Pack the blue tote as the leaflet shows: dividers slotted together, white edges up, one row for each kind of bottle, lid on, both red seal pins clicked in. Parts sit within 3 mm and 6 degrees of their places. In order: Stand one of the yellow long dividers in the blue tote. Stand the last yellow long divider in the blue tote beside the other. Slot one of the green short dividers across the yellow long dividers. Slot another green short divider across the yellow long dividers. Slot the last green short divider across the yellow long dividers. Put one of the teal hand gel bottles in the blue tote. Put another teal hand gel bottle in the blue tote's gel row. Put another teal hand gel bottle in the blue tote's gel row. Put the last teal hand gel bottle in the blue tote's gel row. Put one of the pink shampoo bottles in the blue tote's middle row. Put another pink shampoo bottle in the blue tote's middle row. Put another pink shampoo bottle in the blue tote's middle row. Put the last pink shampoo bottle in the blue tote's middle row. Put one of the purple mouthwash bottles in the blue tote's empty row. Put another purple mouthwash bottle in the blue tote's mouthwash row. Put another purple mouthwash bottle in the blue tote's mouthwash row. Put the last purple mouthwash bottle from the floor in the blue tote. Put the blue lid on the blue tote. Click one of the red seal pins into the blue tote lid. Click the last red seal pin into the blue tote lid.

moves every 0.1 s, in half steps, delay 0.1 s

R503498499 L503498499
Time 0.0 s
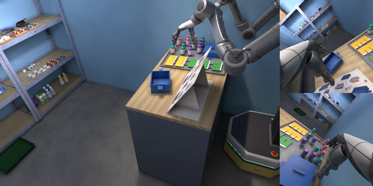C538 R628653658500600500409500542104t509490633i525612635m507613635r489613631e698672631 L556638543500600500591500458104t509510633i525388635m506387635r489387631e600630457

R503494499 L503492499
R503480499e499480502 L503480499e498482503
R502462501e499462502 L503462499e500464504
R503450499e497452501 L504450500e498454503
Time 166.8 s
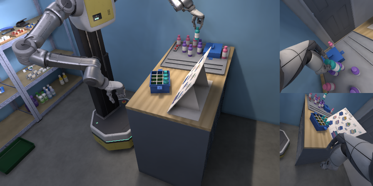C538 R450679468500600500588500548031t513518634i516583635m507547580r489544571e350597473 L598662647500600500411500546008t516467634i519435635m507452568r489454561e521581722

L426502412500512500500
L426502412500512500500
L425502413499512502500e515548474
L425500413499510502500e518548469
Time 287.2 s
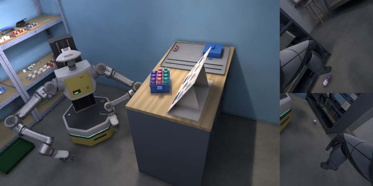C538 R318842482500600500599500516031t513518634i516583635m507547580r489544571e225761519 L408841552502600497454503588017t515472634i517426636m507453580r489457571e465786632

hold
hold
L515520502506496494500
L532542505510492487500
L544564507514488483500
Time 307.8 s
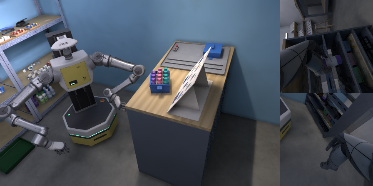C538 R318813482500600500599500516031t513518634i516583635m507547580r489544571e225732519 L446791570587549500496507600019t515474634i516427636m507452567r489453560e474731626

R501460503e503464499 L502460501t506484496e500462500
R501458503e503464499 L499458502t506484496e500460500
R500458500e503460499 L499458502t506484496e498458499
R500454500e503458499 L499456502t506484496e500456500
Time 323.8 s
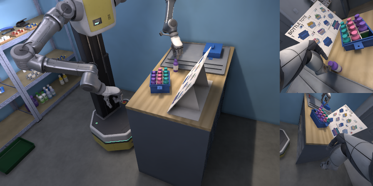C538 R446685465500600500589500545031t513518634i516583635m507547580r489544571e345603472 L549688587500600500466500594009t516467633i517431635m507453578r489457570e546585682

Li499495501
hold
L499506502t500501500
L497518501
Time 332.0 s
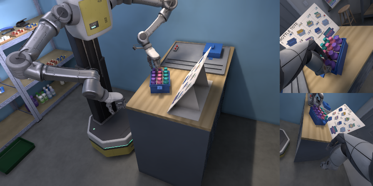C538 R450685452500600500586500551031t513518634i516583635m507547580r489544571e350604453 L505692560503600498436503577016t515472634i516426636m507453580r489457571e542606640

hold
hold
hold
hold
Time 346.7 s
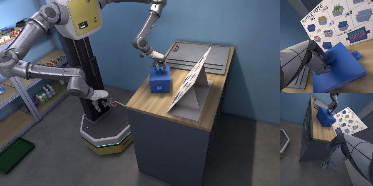C538 R429685459500600500586500551031t513518634i516583635m507547580r489544571e328604461 L515687543502600500400502507013t515470634i516428635m507453580r489457571e521588612

L510498499 B496498500
Le499496495 B498499500
hold
hold
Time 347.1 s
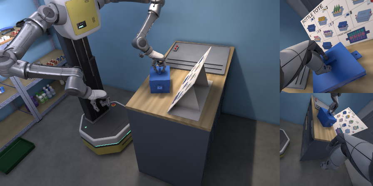C538 R428685460500600500586500551031t513518634i516583635m507547580r489544571e327604461 L515686543502600500400502507013t515470634i516428635m507453580r489457571e520587612

hold
L500498504
hold
hold
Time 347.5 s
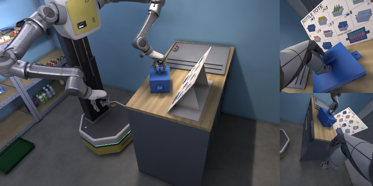C538 R428685460500600500586500551031t513518634i516583635m507547580r489544571e327604461 L515687543502600500400502507013t515470634i516428635m507453580r489457571e520587612

hold
L500474507
L504454516502502501500
L515458546
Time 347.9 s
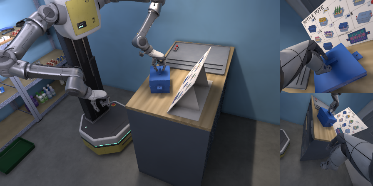C538 R428685460500600500586500551031t513518634i516583635m507547580r489544571e327604461 L515682544502600500400502508013t515470634i516428635m507453580r489457571e521584614

L525476577503502499500e516470560
L532498597504502500500e516480573
L535512601e513492579
L534520602502502501500e509496586
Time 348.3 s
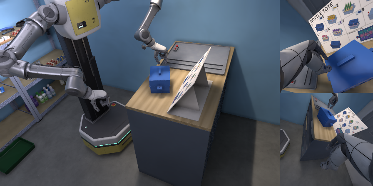C538 R428685460500600500586500551031t513518634i516583635m507547580r489544571e327604461 L522680563502600502400502509013t515470634i516428635m507453580r489457571e524579631

L534520602503502499500e505500584
L534520602504502500500e501498583
L535520601
L532520601502502501500e490512598
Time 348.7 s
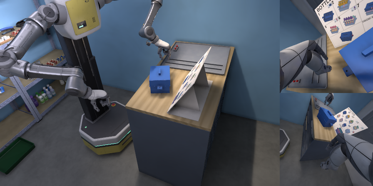C538 R428685460500600500586500551031t513518634i516583635m507547580r489544571e327603461 L529685584502600505401502511013t515470634i516428635m507453580r489457571e524578650

L534520602503502499500e485512598
Re505508499 L535518601503502499500e482498587
L533518600502502501500e481490577
L533518600502502501500
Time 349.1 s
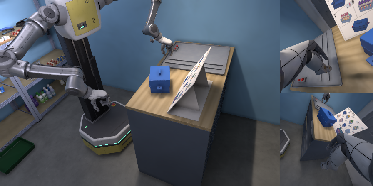C538 R428685460500600500586500551031t513518634i516583635m507547580r489544571e327604461 L537689606502600507401501513013t515470634i516428635m507453580r489457571e520578670

L534520602503502499500e471502578
L534520602503502499500
L533518600503502499500
L533516600503502499500
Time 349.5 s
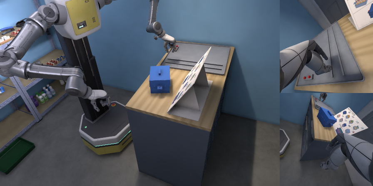C538 R428685460500600500586500551031t513518634i516583635m507547580r489544571e327604461 L544694627502600509401501514013t515470634i516428635m507453580r489457571e514577685

L533518600
L533518600502502501500e477488540
L533518600503502499500e480494530
L533518600503502499500e482496527
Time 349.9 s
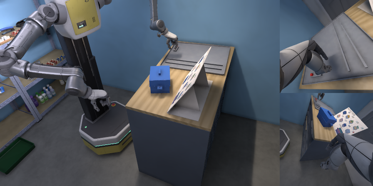C538 R428685460500600500586500551031t513518634i516583635m507547580r489544571e327604461 L552698649502599511401501516013t515470634i516428635m507453580r489457571e508575695

L530520596503502499500
L527518585503500499500
L522520570503500499500
L516520553
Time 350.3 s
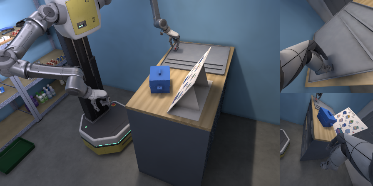C538 R428685460500600500586500551031t513518634i516583635m507547580r489544571e327604461 L558703667502599513401500517013t515470634i516428635m507453580r489457571e505577700

L511518534500502500500
L504510516
L500502504
hold
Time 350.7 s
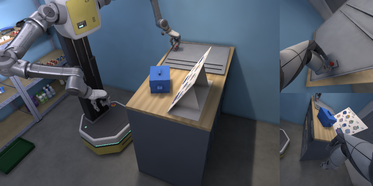C538 R428685460500600500586500551031t513518634i516583635m507547580r489544571e327604461 L560706672502599513402500518013t515470634i516428635m507453580r489457571e504579700

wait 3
L497498498
hold
L497498498
hold
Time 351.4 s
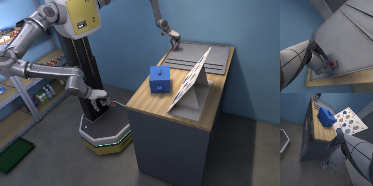C538 R428685460500600500586500551031t513518634i516583635m507547580r489544571e327604461 L559706672502599513402500518013t515470634i516428635m507453580r489457571e505579700

hold
hold
L497508501
L496518500
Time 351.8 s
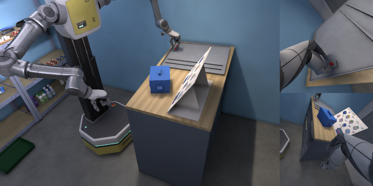C538 R428685460500600500586500551031t513518634i516583635m507547580r489544571e327604461 L559706671502599513402500518013t515470634i516428635m507453580r489457571e505580700

L497520498
L498516499t500498500i500502500
L497510501t501495500i500505500
L497504501t501495500
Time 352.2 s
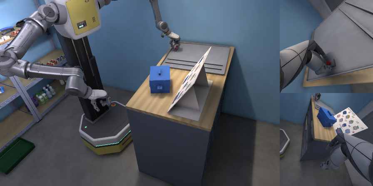C538 R428685460500600500586500551031t513518634i516583635m507547580r489544571e327604461 L559711671502599513402500518011t515468634i516430636m507453580r489457571e505583699

Lt501495500i501505500
Lt501495500i501505500
Lt501496500i501505500
Lt501496500i500501500
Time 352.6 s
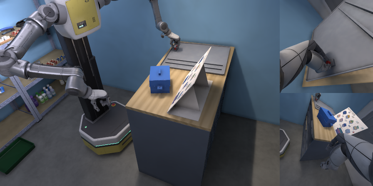C538 R428685460500600500586500551031t513518634i516583635m507547580r489544571e327604461 L559711671502599513402500518003t516463635i517435636m507453580r489457571e505583699

Lt500495498i500506498m500500499
Lt501488496i502513495m500500497r500499497
Lt502481492i504521491m500500496r500500497
L497496501t502480492i504521491r500500497
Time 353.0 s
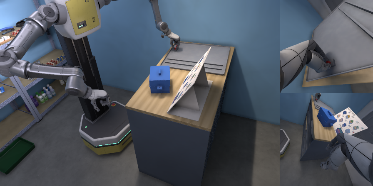C538 R428685460500600500586500551031t513518634i516583635m507547580r489544571e327604461 L559711671502599513402500518000t517462634i518437635m507453578r489456569e505583699

L497478501t502480492i503520492m500500497r500500497e505482496
Re505502499 L495458497t502480493m500500497r500500497e500466500
L490448478t502480493m500500497r500500497
L484448456502500501500t502480493m500500497r500499497
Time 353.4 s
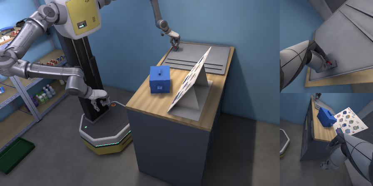C538 R428685460500600500586500551031t513518634i516583635m507547580r489544571e327604461 L558704669503599513402500518000t517461634i518437635m507453574r489457565e505577700

L478456430502502501500t502480492m500500497r500499497
L471466410t502480493m500500497r500499497
L468476399500502500500t502480493m500500497r500499497
L466478398500502500500t502480493m500500497e527500460
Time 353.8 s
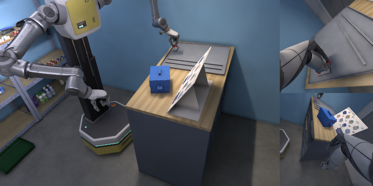C538 R428685460500600500586500551031t513518634i516583635m507547580r489544571e328604461 L553696651502599514402500519000t517461634i518437635m507453570r489455562e507574696

L466478398500502500500t502480492m500499498r500499499e532506449
L466478398500502500500t502480492m500499498r500499499e531506451
L466480398500504500500t502480492m500499499e531510446
L466478398t502480493e531512437
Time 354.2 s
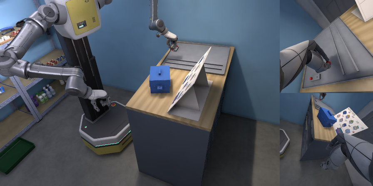C538 R428685460500600500586500551031t513518634i516583635m507547580r489544571e327604461 L546692629503599513402500521000t517461634i518437635m507452568r489454560e513575686

L468478399t502481493e531514435
L468478399500502500500t502481493e530510427
L466478398t502480493
L466478398500502500500t502480493
